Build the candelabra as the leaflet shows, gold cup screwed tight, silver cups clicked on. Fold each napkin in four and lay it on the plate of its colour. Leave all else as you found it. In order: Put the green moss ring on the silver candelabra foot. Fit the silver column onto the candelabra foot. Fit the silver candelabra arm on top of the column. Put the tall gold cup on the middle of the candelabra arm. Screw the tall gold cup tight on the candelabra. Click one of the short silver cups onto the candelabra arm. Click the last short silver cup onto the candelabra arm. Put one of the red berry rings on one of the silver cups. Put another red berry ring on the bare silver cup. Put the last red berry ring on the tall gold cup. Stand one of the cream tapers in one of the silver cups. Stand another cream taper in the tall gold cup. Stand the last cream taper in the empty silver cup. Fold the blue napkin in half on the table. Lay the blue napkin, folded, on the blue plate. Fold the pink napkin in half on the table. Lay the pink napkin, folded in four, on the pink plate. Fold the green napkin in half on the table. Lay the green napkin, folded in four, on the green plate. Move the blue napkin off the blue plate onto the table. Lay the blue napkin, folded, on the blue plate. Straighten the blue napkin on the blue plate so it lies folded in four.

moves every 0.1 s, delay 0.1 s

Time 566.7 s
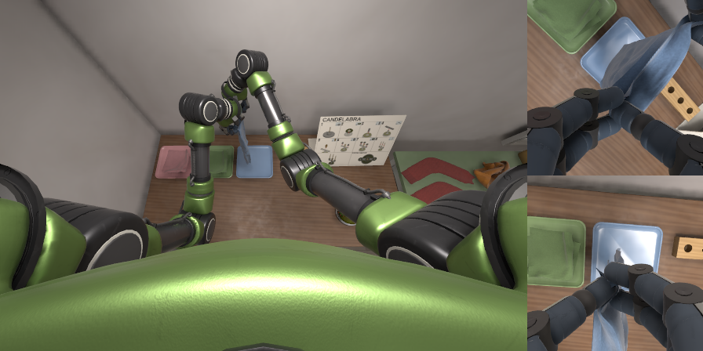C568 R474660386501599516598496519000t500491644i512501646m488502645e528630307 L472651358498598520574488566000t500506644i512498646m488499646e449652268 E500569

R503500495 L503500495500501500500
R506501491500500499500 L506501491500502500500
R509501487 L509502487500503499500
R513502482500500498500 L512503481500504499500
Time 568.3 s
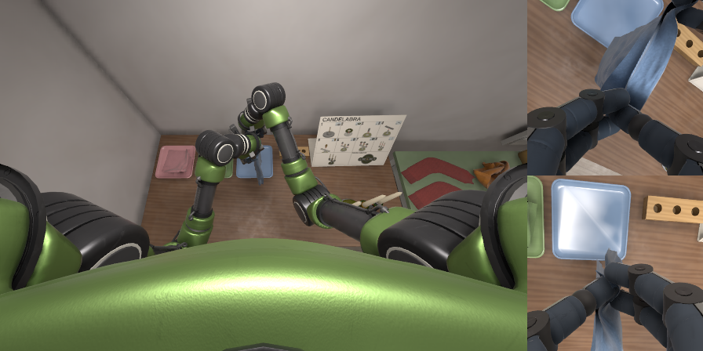C568 R493665360512598518597485518000t500491644i512501646m488502645e540646284 L490657331508597522585482550000t500504644i512502644m488498646e444653244 E500569

R522510471499500496500 L522510470500506498500
R522511471498501496500 L522510471500506498500
R522512471 L522511471499505498500
R522512472498501497500 L522512471499505498500
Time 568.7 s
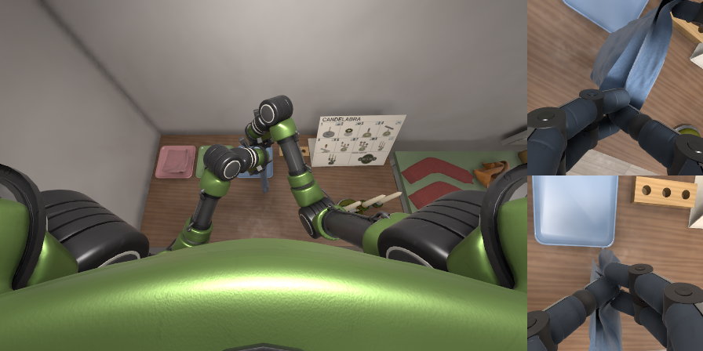C568 R500669351515597517597482518000t500491644i512501646m488502645e544650276 L498660322511597521588480544000t500504644i512502644m488498646e439653237 E500569

R522512472498500497500 L522512471499505498500
R522512472498500497500 L522512471499505498500
R522513472498500497500 L522512471499505498500
R522512472498501497500 L522512471499505498500
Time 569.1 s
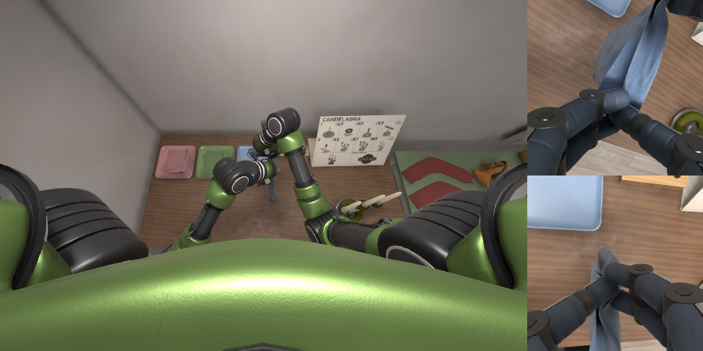C568 R508673342518597515596479518000t500491644i512501646m488502645e549652267 L505664313514597520590479539000t500504644i512502644m488498646e434651234 E500569

R522512472498501497500 L521512471500505498500
R521512473 L521512472500504498500
R520511475499500497500 L519511474500504498500
R517509478 L517509478499504498500
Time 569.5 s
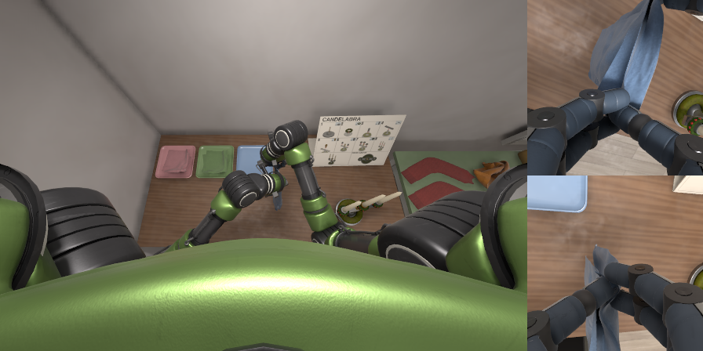C568 R515677333521597513596477518000t500491644i512501646m488502645e554653258 L512669304517597518591478535000t500504644i512502644m488498646e429650233 E500569

R514507482499500498500 L513507482499503498500
R510505487 L509505487
R506504491 L506503491500501499500
R503502495
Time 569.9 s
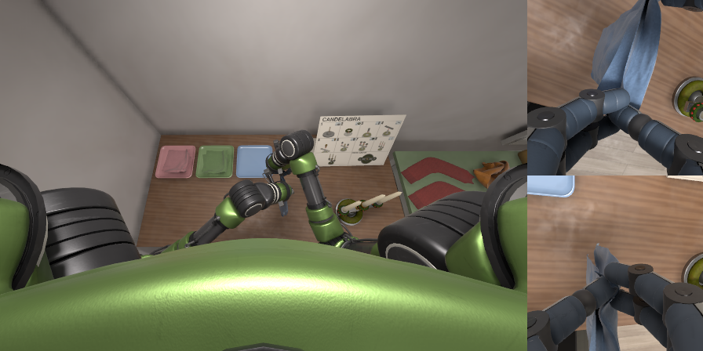C568 R520680327523597512595475518000t500491644i512501646m488502645e557654251 L517671299519597517592476532000t500504644i512502644m488498646e425650234 E500569

hold
L501500498
hold
hold
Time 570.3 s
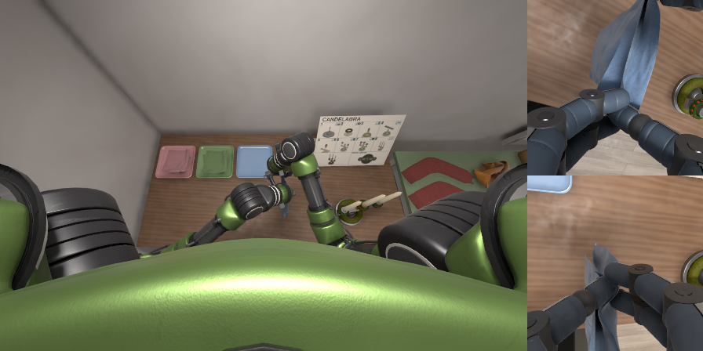C568 R521680326523597512595475518000t500491644i512501646m488502645e558654250 L518672298520596517592476531000t500504644i512502644m488498646e425650234 E500569

hold
hold
hold
hold
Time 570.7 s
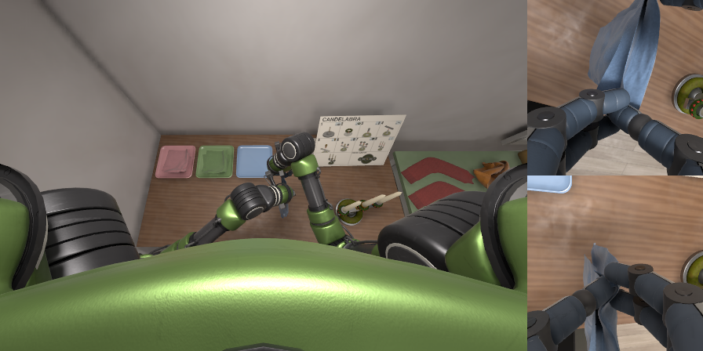C568 R521680326523597511595475518000t500491644i512501646m488502645e558654250 L518672298520596517592476531000t500504644i512502644m488498646e425650234 E500569

hold
hold
hold
hold
